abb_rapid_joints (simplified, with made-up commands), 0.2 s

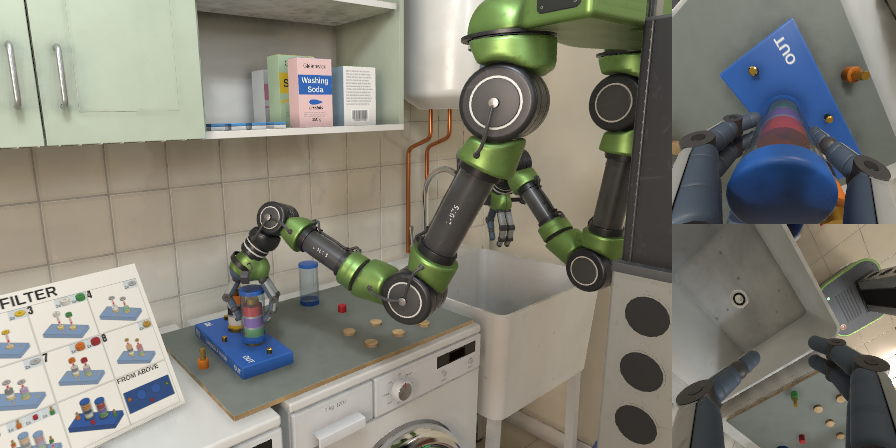R joints 7 1 137 -14 -99 -165, 443 -295 190, 0 0 -100, -87 49 0, 52, tips 0 -35 145, 12 34 147, -12 34 146. L joints 21 18 98 -18 -80 -153, 576 443 110, 0 0 -100, 65 76 0, 49, tips 0 33 145, 12 -33 146, -12 -33 146. Torso joints 671. Base. Camera -408 932 546, 78 -59 -21, -60 -80 -3
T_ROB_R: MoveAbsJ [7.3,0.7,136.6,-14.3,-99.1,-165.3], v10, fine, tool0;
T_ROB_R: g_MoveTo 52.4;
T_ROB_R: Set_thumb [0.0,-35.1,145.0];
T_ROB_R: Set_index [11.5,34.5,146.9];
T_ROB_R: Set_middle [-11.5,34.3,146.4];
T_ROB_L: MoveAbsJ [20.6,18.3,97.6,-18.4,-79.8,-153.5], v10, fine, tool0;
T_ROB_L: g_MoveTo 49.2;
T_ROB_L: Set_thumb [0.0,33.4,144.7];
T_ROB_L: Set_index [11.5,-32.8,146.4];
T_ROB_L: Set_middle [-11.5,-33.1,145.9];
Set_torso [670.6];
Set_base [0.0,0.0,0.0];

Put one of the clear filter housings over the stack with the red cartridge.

T_ROB_R: MoveAbsJ [7.3,0.8,136.6,-14.3,-99.2,-165.3], v10, fine, tool0;
T_ROB_R: g_MoveTo 53.1;
T_ROB_R: Set_thumb [0.0,-35.3,145.0];
T_ROB_R: Set_index [11.5,35.3,146.9];
T_ROB_R: Set_middle [-11.5,34.6,146.5];
T_ROB_L: MoveAbsJ [20.6,18.2,97.2,-17.9,-79.3,-154.3], v10, fine, tool0;
T_ROB_L: g_MoveTo 34.3;
T_ROB_L: Set_thumb [0.0,11.9,139.0];
T_ROB_L: Set_index [11.5,-16.1,142.7];
T_ROB_L: Set_middle [-11.5,-16.8,142.3];
